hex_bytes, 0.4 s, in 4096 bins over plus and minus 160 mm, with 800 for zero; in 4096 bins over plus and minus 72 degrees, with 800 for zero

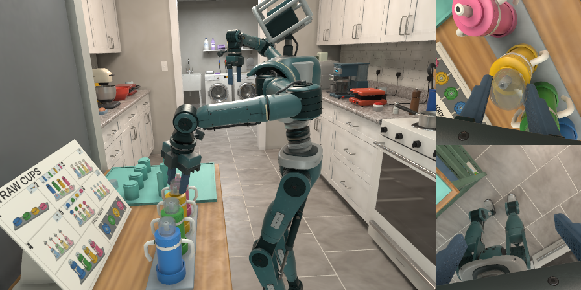R 79 151 1527, 0 100 0, 39 0 92, 110. L -129 363 784, -21 96 19, 71 28 -64, 40. Base. Camera 522, -1 30 95, 100 3 0

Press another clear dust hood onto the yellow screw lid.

8008008008008008000007F67E0837800800800C5F800800800
